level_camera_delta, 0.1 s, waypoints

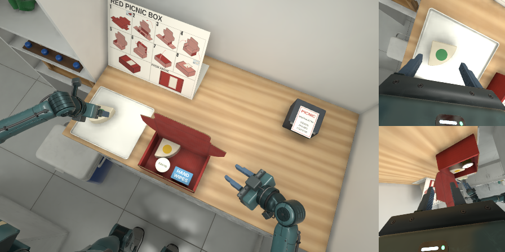R 145 807 126, -57 58 58, -72 -1 -70, 40. L -365 868 374, 8 95 30, 97 0 -25, 91. Base. Camera 967, 0 94 34, 100 0 0

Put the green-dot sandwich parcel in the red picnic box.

R500499501500500500500 L508553512500500500500 B500500501
